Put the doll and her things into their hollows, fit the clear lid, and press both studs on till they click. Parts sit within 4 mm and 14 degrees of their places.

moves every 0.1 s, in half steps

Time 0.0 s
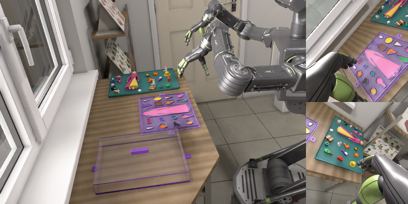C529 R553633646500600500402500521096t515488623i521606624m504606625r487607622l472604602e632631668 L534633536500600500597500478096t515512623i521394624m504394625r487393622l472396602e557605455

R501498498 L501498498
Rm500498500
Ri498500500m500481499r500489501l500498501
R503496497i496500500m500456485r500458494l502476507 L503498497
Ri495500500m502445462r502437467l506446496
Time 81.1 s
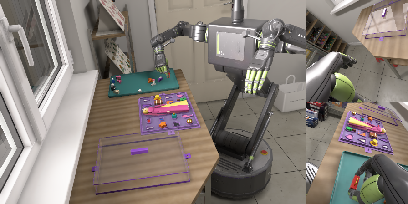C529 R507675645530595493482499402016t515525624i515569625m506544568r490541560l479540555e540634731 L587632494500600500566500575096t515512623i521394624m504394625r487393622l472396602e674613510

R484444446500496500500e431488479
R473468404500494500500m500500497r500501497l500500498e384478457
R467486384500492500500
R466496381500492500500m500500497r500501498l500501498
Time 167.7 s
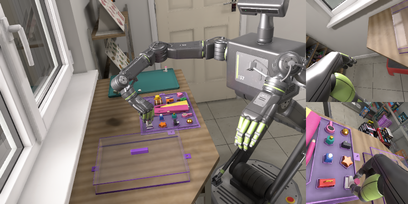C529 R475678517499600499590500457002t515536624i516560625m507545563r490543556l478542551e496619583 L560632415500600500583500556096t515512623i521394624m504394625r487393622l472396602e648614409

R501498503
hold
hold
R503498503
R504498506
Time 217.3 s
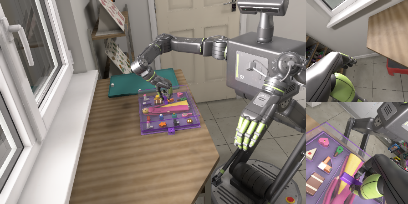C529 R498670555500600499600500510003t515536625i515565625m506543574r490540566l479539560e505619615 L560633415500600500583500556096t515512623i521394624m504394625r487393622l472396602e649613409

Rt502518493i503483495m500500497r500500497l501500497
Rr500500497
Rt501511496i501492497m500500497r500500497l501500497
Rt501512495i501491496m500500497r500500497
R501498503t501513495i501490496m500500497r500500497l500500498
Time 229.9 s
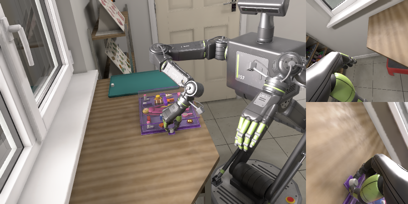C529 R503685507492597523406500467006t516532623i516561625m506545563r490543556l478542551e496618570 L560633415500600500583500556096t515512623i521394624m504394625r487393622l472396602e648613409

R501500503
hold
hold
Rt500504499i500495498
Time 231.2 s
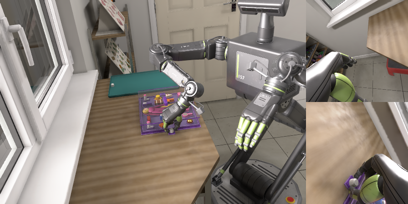C529 R503685507492597523406500467012t516529623i516566626m506545563r490543556l478542551e496618570 L560633415500600500583500556096t515512623i521394624m504394625r487393622l472396602e648613409

R501480503t499508501i500495500m500499511r501497510l501497509
R501476503
R501480503t499503501i500495500
hold
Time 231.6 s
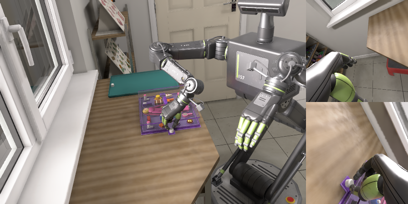C529 R503681507492597523406500467003t515535625i516562626m507544573r491540565l479539559e496616571 L560633415500600500583500556096t515512623i521394624m504394625r487393622l472396602e648613409

Rt500505498i500493498
R499498502t500505500i500495500
Ri500496500
Rt500502501i500497501
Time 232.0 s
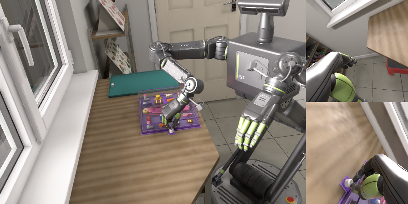C529 R503681507492597523406500467000t515538624i516556625m507544574r491540566l479539560e496616571 L560633415500600500583500556096t515512623i521394624m504394625r487393622l472396602e648613409

Rt500504500i501495500
R499500502t500502500
R499504502t500508498i501493498r499500499l500500499
R501510503t501514495i502487495m500500497r500500497l500500497
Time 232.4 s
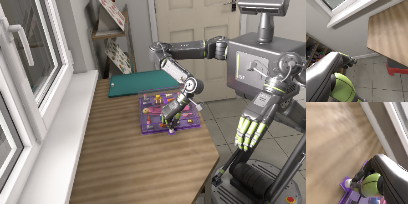C529 R502682507492597523406500467000t515541625i517552626m507544574r490540566l479539559e496616571 L560633415500600500583500556096t515512623i521394624m504394625r487393622l472396602e648613409

R501514503t501514495r500500497l501500497e499500497
R501518503t501508497i501493497m500500497r500500497
R501526504m500500497r500500497l501500498
R503532505m500500497r500501498l500501498
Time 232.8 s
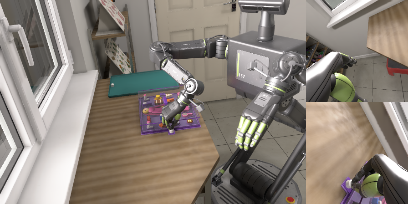C529 R502682507491597523406499467000t512541624i516553625m507544570r490540562l479539556e496616570 L560633415500600500583500556096t515512623i521394624m504394625r487393622l472396602e649613409

R502536507
R502540507
R502542507
R502538507
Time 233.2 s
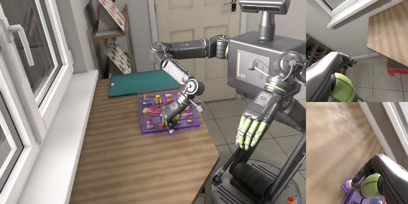C529 R502683506490597522406497467000t511540624i516552625m507544568r490541561l479540555e496616570 L561632416500600500583500556096t515512623i521394624m504394625r487393622l472396602e649613409

R502528507
R502514507
R502502507
R504492508i501493498m500500501l500500501
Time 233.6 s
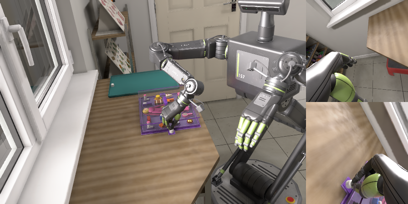C529 R502682507491597523406499467000t512541624i517552625m507544568r490541561l479540555e496616570 L560633415500600500583500556096t515512623i521394624m504394625r487393622l472396602e649613409

R504492506t503503499i500498499m500500502r500500502
R503494503t502491500i499508500m500500504r499500503l500500502
R501496503t502484500i499515500m500500505r500500505
Ri499515500r500499503l500500502
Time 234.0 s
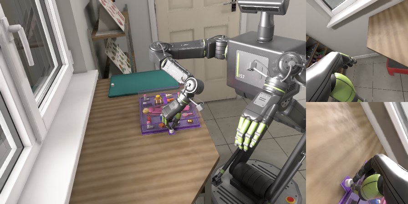C529 R503681507492597523406500467002t515535624i516559625m507544572r490540564l479540557e496615571 L560632415500600500583500556096t515512623i521394624m504394625r487393622l472396602e649613409

Rr500500502l500500502
Rt500496500
hold
R501500503l500499501
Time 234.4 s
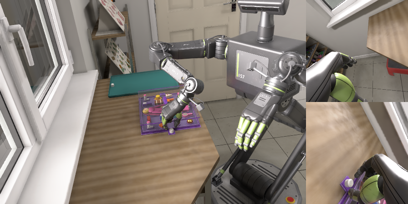C529 R503681507492597523406500467016t515525624i515568625m507544574r490540566l478540559e496615571 L560633415500600500583500556096t515512623i521394624m504394625r487393622l472396602e649613409

R501510503
R501518503
R499516502
R499510502
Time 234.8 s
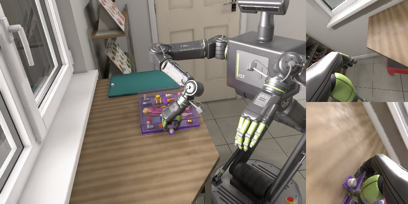C529 R503685507492597523406500467016t515525624i515568625m507544574r490540566l478539559e496617570 L560633415500600500583500556096t515512623i521394624m504394625r487393622l472396602e649613409

hold
hold
Rt500504500i499496500
hold
Rt500504500i500496500
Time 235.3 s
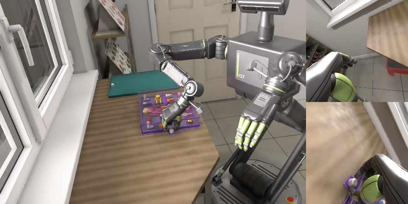C529 R503685507492597523406500467012t515528624i515566625m507544574r490540566l478539559e496618570 L560633415500600500583500556096t515512623i521394624m504394625r487393622l472396602e649613409

Rt500503500i501496500
Rt500503500i501496500
Rt500503500i500498500
Rt500503500i500501500
Rt500504499i500494498
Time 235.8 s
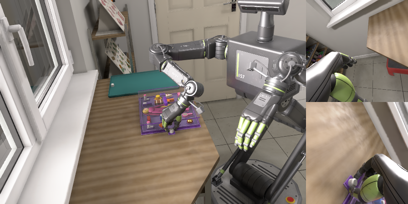C529 R503685507492597523406500467007t515531624i515563625m507544574r490540566l478539559e496618570 L560633415500600500583500556096t515512623i521394624m504394625r487393622l472396602e649613409

Rt501510497i502487496m500500497r500500497l501501498
Rt501510497i502487496
Rt501510497i502487496m500500497r500500497l501501497
R502496501t501511497m500500497r500500497
R502492501m500500497r500500497l500500498
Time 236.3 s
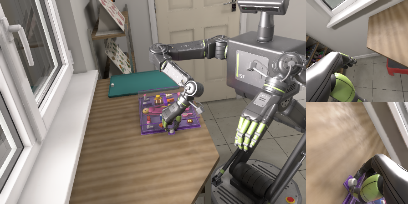C529 R502685507492597523406500467006t515532624i515562625m507544570r490540562l479540556e496618570 L560633415500600500583500556096t515512623i521394624m504394625r487393622l472396602e649613409

Ri502487496m500500497r500500497l500500498
Rt501513496i502485496m500500497r500500497l500500498
Rt502515495i503484495m500500497l500501498
Rm500500497r500501497l500501498
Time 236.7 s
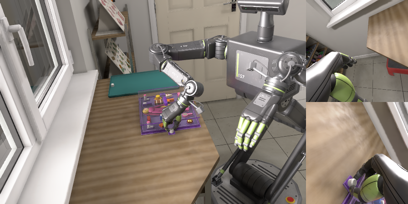C529 R502685507492597523406500467006t515532624i516562626m507544566r490540559l478541553e496617570 L560633415500600500583500556096t515512623i521394624m504394625r487393622l472396602e649613409

Rt501512497i502488496r500501499
Rt500504499i500496499m500500501r500500501l500499500
Rt500499500i499501500l500499501
Rt500497500i499503500
Rt500495500i499504500m500500501
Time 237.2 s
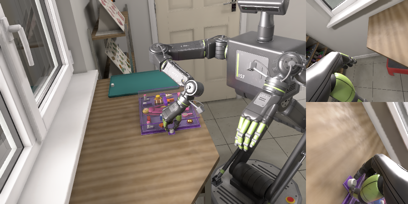C529 R503684507492597523406500467009t515530624i515564626m507544566r490541559l478540553e496617570 L560633415500600500583500556096t515512623i521394624m504394625r487393622l472396602e649613409

Rt500494500i500505499m500500502r500500502l500500502
Rt500497500r500500504
Ri500502500m499500502r500500504
R501498504m499500502r500500504l500500502
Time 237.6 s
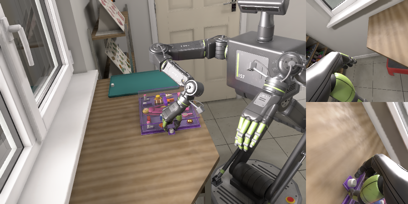C529 R503684507492597523406500467016t515526624i515569625m506544568r490540563l478540555e496617570 L560633415500600500583500556096t515512623i521394624m504394625r487393622l472396602e649613409

R501488504m500500502
R501472504i500499500m500500502r500500502
R499446502m500500502l500500502
R496426505500502500500m500500502r500500501
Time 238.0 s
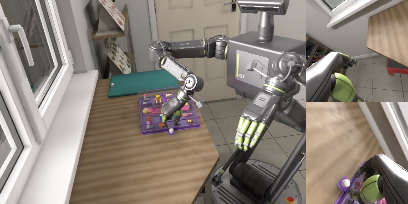C529 R503676507492597523406500467015t515526624i515569626m506544571r490540565l478540558e496614571 L560633415500600500583500556096t515512623i521394624m504394625r487393622l472396602e649613409

R485418527498508499500m500500502l501499502
R470424551494516498500m500500502e504462565
R452452579492526497500m500500502l501499501e505478592
R440482598490532499500t500498500i500501500m500500502e510504607
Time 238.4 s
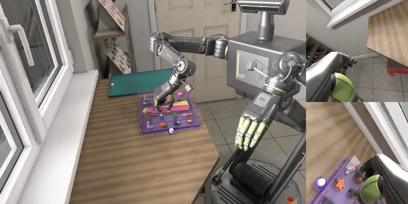C529 R495663520496598520402500481015t515526624i515569626m506543573r490540566l479539559e497607585 L560633415500600500583500556096t515512623i521394624m504394625r487393622l472396602e649612409

R435498607490536499500e517514618
R435498607490536499500
R437498605489534501500
R437498605489534501500
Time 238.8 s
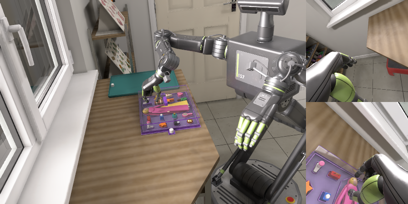C529 R481664543501599511400500508018t515524624i515570626m506543574r490540566l479539559e502611610 L560632415500600500583500556096t515512623i521394624m504394625r487393622l472396602e649613409

R436498607491536501500
R438498604491536503500
R437498605490536505500e547514568
R437498605490536505500e545510560
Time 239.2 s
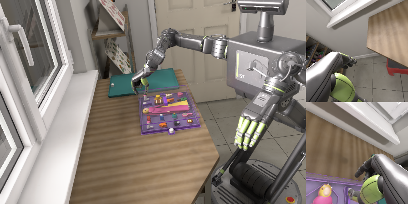C529 R467663565501600503406500534018t515524624i515570626m506543574r490540566l479539559e513616627 L560632415500600500583500556096t515512623i521394624m504394625r487393622l472396602e649613409

R438498604490534505500
R437498605490536505500
R437498605492536506500
R438498604491534508500
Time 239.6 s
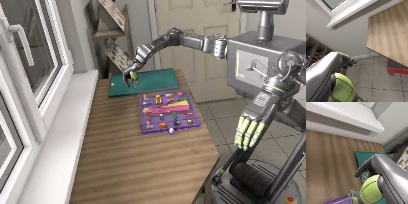C529 R453663588498600495418501558018t515524624i515570626m506543574r490540566l479539559e521618636 L560632416500600500583500556096t515512623i521394624m504394625r487393622l472396602e649612409

R438498602493534508500
R440498602493536508500
R441496600492536510500
R440496602494536511500
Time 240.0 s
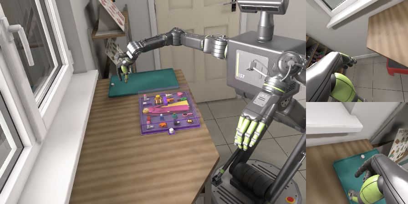C529 R439663610490599490437501577018t515524624i515570626m506543574r490540566l479539559e524619639 L560632416500600500583500556096t515512623i521394624m504394625r487393622l472396602e649612409

R438498602495534509500
R439498600494534511500
R439498600496536511500
R440498598496536511500e467490468 Le499500502
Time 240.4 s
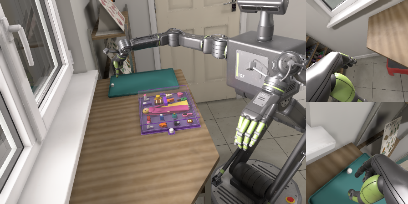C529 R425664633481598490459501591018t515524624i515570626m506543574r490540566l479539559e521619636 L560632416500600500583500556096t515512623i521394624m504394625r487393622l472396602e649612409

R445510587497532509500e461490459
R452520573499526510500
R471538543502516507500
R489548515
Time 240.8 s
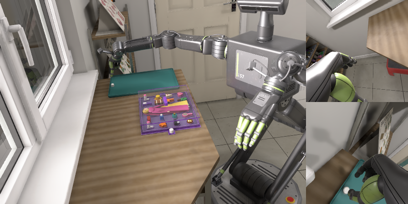C529 R416671647475596492475501597018t515524624i515570626m506543574r490540566l479539559e513619628 L560632416500600500583500556096t515512623i521394624m504394625r487393622l472396602e649612409

R498538499
R501522496
R503508497
hold
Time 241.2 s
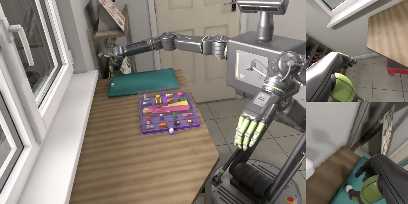C529 R416675647474596493474501597018t515524624i515570626m506543574r490540566l479539559e512620627 L560632416500600500583500556096t515512623i521394624m504394625r487393622l472396602e649612409

R503498499
hold
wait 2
R501494496
R504494495
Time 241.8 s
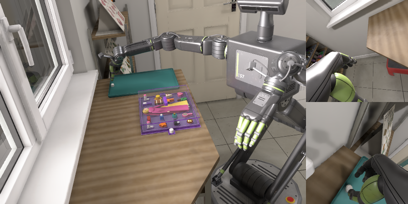C529 R416676647474596493474501597018t515524624i515570626m506543574r490540566l479539559e512620627 L560632416500600500583500556096t515512623i521394624m504394625r487393622l472396602e649612409

hold
R503496499
hold
hold
R503514499e498514499 Le494508500
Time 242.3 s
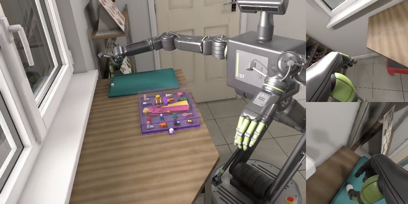C529 R416676646474596493474501597018t515524624i515570626m506543574r490540566l479539559e512620627 L560632416500600500583500556096t515512623i521394624m504394625r487393622l472396602e649612409

R503532499
R502542501498500499500
R501538498i500499500
R503528499t501505499i501494499r500500499
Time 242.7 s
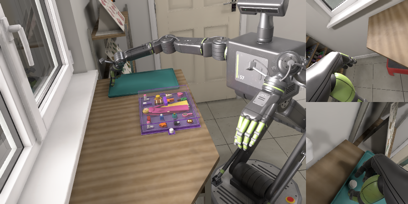C529 R416685646475596492474502597017t515524624i515569626m506543574r490540566l479539559e511624626 L560632416500600500583500556096t515512623i521394624m504394625r487393622l472396602e648613409

R503514499t500503500i500497500r499500500
R503506499t500504500i500496499
Rt500498500i499501500
R502496501t500499500
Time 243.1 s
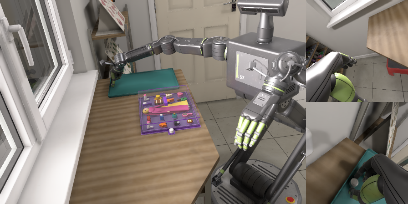C529 R416687646475596492474502597013t515527624i515566625m506543574r490540566l479539559e511625625 L560632416500600500583500556096t515512623i521394624m504394625r487393622l472396602e648613409

Rt500503500i500497500
Ri500496500
Ri500496500
Rt500503500i500496500
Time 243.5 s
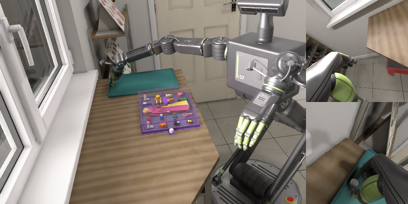C529 R416687646475596492474502597009t515530624i515563625m506543574r490540566l479539559e511625625 L560632416500600500583500556096t515512623i521394624m504394625r487393622l472396602e648613409

Rt500503500i501496500
Rt500501500i500499500
Rt501505498i501495498m500500499r500500499l500500499
Rt501509497i501491497m500500497r500500497l501500497
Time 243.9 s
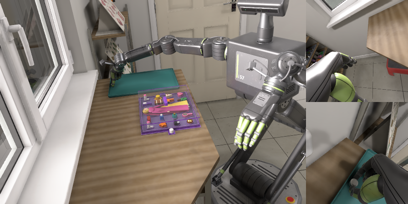C529 R416687646475596492474502597006t516531624i516561625m507544573r490540565l479539558e511625625 L560632416500600500583500556096t515512623i521394624m504394625r487393622l472396602e648613409

Rt501510497i502490497
Ri501490497m500500497r500500497l501501497
Rt500510498m500500497r500500497l501500497
Rm500500497l500500498
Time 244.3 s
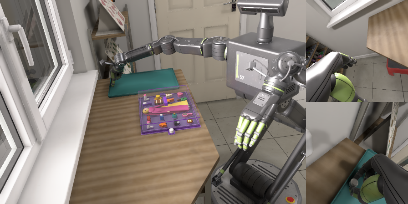C529 R416687646475596492474502597006t515531624i516561625m507544570r490540561l479539555e511625625 L560632416500600500583500556096t515512623i521394624m504394625r487393622l472396602e648613409

Rm500500497r500501497l500500498
R503494499
R502482501m500500497r500501497l500501498
R504468499
